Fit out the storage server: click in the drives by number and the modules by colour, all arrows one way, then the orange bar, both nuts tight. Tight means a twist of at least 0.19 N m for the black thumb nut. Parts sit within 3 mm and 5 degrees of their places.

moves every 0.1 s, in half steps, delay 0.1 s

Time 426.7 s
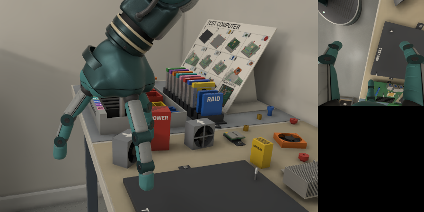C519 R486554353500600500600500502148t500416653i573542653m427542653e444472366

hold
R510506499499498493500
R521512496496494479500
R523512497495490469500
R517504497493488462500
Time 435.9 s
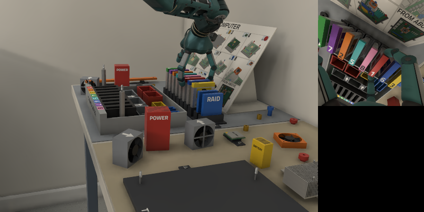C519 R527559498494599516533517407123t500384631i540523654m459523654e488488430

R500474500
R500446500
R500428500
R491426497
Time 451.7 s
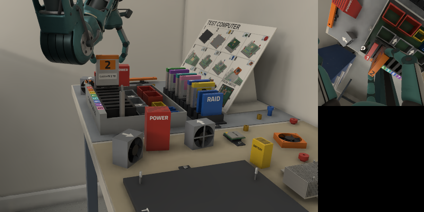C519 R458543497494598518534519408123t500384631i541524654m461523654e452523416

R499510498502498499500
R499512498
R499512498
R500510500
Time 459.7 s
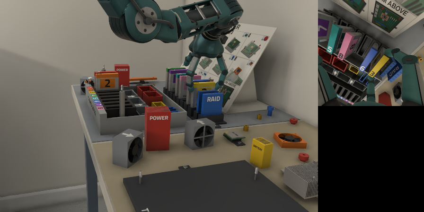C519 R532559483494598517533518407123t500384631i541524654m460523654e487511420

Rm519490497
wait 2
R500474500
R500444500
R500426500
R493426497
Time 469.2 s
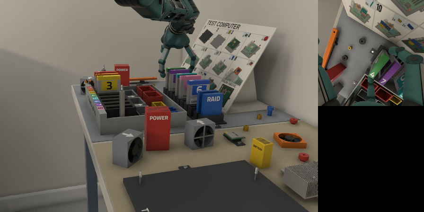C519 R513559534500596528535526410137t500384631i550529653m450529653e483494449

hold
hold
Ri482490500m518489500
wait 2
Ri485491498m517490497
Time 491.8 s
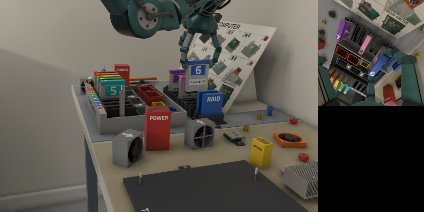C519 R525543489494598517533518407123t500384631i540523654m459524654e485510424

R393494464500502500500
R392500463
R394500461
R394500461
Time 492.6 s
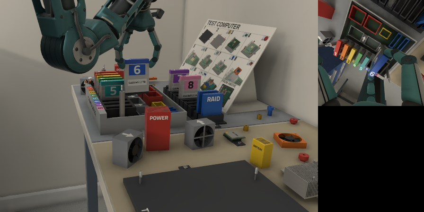C519 R480541473495598518532519407123t500384631i540523654m459524654e454525404

R452512481
R478510493
R494504499
hold
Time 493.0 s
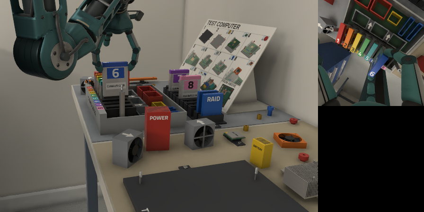C519 R468543469494598518532519407123t500384631i540523654m459524654e448526396

hold
hold
hold
hold
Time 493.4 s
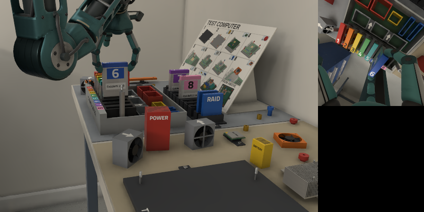C519 R468544469494598518532519407123t500384631i540523654m459524654e448526396

R500502500503500501500
R500504500504500502500
R499508498
R501512497
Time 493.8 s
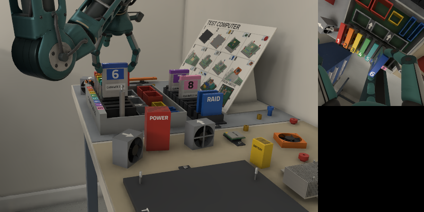C519 R468544469493598519532520408123t500384631i540523654m459524654e447526395

R502514499
R500510500
R500506500
hold
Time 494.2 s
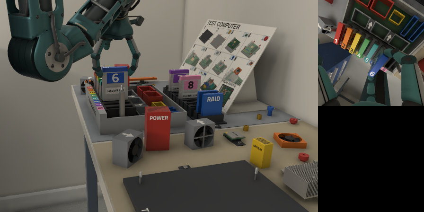C519 R468547469493598519532521408123t500384631i540523654m459524654e446526393

hold
hold
R500514500
R500532500
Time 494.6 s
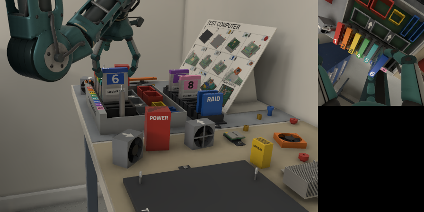C519 R468548469493598519532521408123t500384631i540523654m459524654e446526393

R500542500
R499546498
R499534498
R500514500
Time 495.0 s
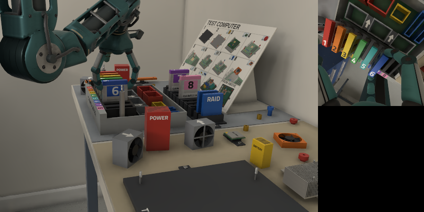C519 R468557469493598519532520408123t500384631i540523654m459524654e444526390

R500504500
hold
hold
Ri513507500m486508500
Ri520512498m479512498
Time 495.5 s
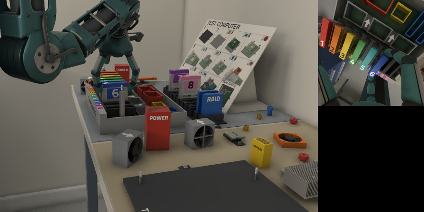C519 R468558469493598519532521408123t500384631i540523654m459524654e443526389

Ri525514497m475514497
R500502500501500502500i509505498m492505498
Ri495497499m506497499
Ri490494500m511494500
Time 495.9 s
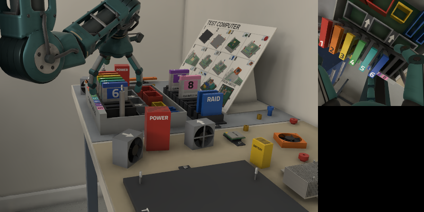C519 R468558469492598520532521408148t500384631i560534652m439535653e443526389

Rm508495500
Ri496498500
Rm502499500
hold
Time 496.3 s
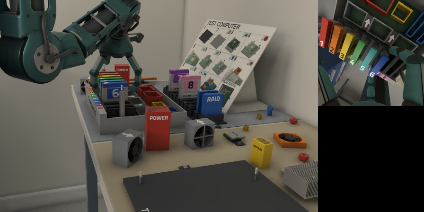C519 R468558469492598520532521408139t500384631i551529652m449530653e443526389

hold
hold
R500472500
R504446502
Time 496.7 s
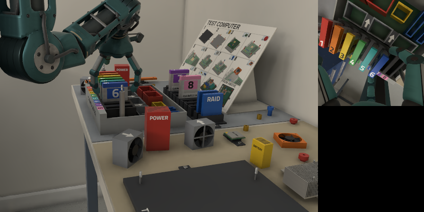C519 R468558469492598520532521408138t500384631i550529652m449529653e443526389

R521454510
R542476521
R551494527
R549504523
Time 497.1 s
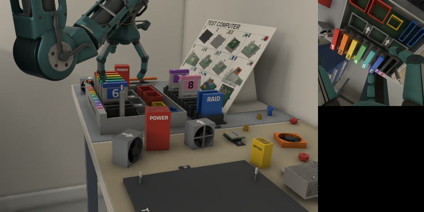C519 R474549472492598520532521408138t500384631i550529652m449529653e448526395

R529514515
R509522503
R499528498
R499536498m501500501
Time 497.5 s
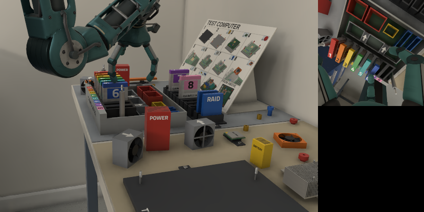C519 R479552474491598520532521408138t500384631i550529652m450529651e451526400

R501534502m500500503
Rm501499504
Rm505497505
Rm508495505
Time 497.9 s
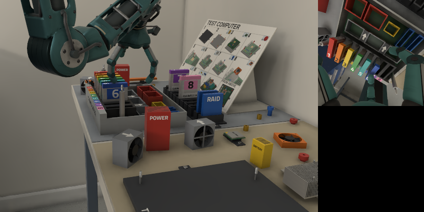C519 R479553474489598517531520407137t500384631i550529652m451528650e452525401

R502526499m510494505
R503508501m510494505
R506490506m509495505
R518482524m504498504
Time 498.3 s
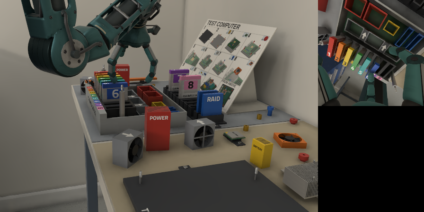C519 R478552474490598517531519407135t500384631i550529652m454527654e453526401

R530480543m497501500
R542488561505500497500m493504497
R552496573506500498500m493504496
R559498583
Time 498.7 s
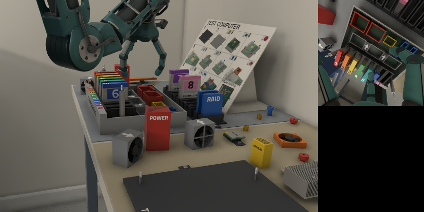C519 R486549485492598520532521408135t500384631i550529652m454527655e458524408

R560500585
R560500585504500500500
R559498583
R559498583
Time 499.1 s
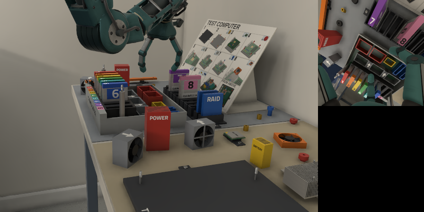C519 R499549503491597522532523408137t500384631i550529652m450529653e469517423

R559498583504500500500
R558500582
R556504578
R538522554503500501500
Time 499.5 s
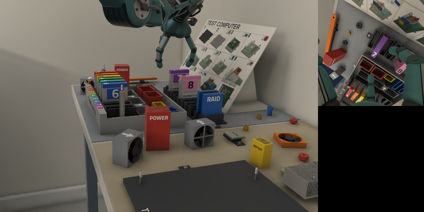C519 R512549521491597523532525409138t500384631i550529652m450529653e481505438

R521540529
R508546509502500499500
R501538502
R499524498
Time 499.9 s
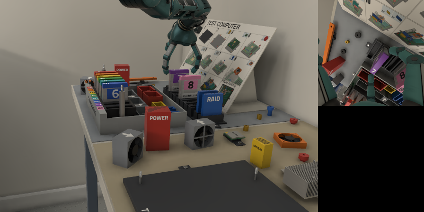C519 R516557527491597524532525409138t500384631i550529652m450529653e487494446

hold
R500502500
hold
hold
hold
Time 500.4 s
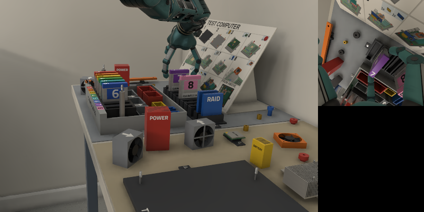C519 R516559527491597524532526409138t500384631i550529652m450529653e487494446

Ri482489500m518490500
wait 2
Ri483490498m515491498
R500500500i480488497m519489497
hold
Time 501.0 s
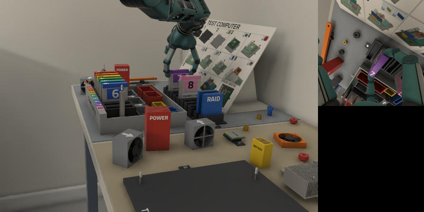C519 R516559527491597524532526409123t500384631i541524654m460523654e487494446

hold
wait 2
R500474500
R500448500
R500430500
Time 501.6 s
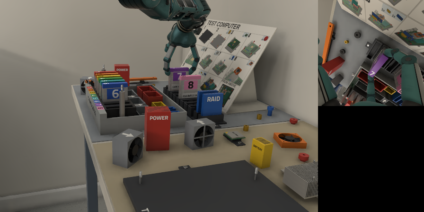C519 R516555527491597524532526409123t500384631i540523654m459523654e487495445

R493428497
R469442489
R440464477
R418482465
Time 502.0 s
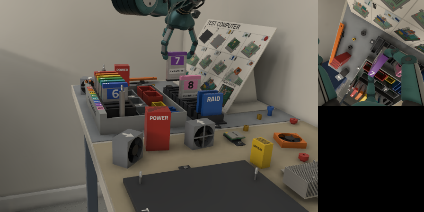C519 R512542525491597524532526409123t500384631i540523654m459524654e484498443

R412492457
R432498435
R458498413
R480498399
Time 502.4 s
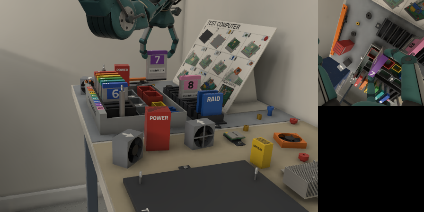C519 R495541513492597524532526409123t500384631i540523654m459524654e473511433

R492498396501500502500
R498498394
R498498394
R496500395
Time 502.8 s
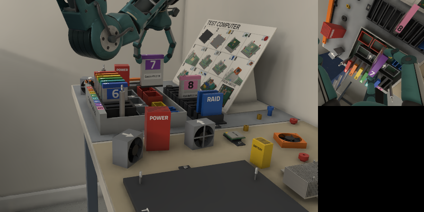C519 R493541491491596525532527409123t500384631i540523654m459524654e466520418

R490500397
R467500409
R442498425
R422498446
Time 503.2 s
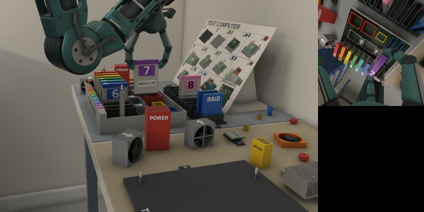C519 R488541470491596525532527409123t500384631i540523654m459524654e458525404

R416500462500500500500
R433508477
R457514485
R481510493
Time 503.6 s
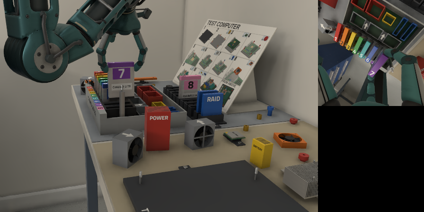C519 R472542462491596526532527409123t500384631i540523654m459524654e445526392

hold
hold
hold
hold
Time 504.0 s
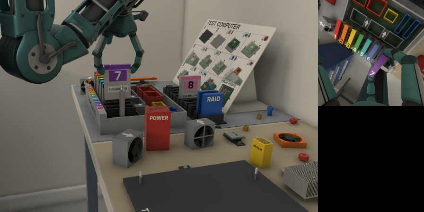C519 R471543462491596525532527409123t500384631i540523654m459524654e443526389

hold
hold
R500502500501500502500
R500504500504502502500
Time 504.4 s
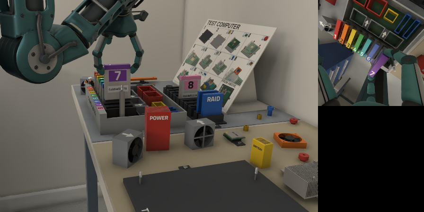C519 R471543462491596526532527409123t500384631i540523654m459524654e443526390

R501508497
R501512497
R500512500
R500512500
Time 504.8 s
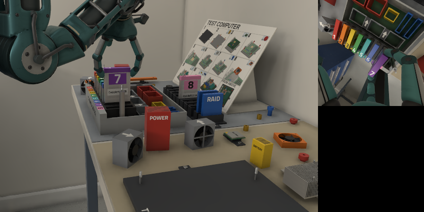C519 R471545462490596527531529409123t500384631i540523654m459524654e441526388

hold
hold
hold
R500514500
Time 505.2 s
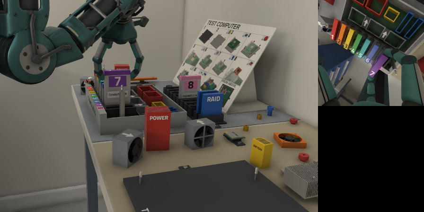C519 R471547462490596527531529409123t500384631i540523654m459524654e440526387

R500532500
R500544500
R500546500
R499532498
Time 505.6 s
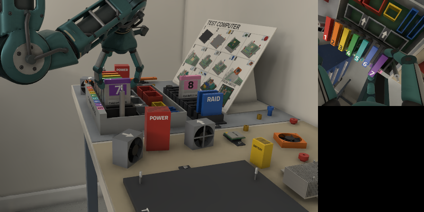C519 R471554462490596527531529409123t500384631i540523654m459524654e439525386

R500516500
hold
hold
Ri506503500m494503500
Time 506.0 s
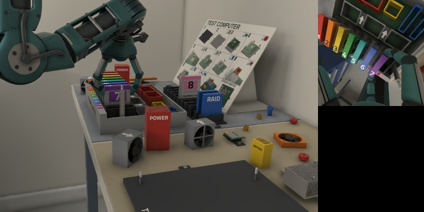C519 R471557462490596527531529409123t500384631i540523654m459524654e438525384

R500502500i517510499m483510499
Ri523513498m476514497
Ri514508498m485508498
Ri499499499m501499499
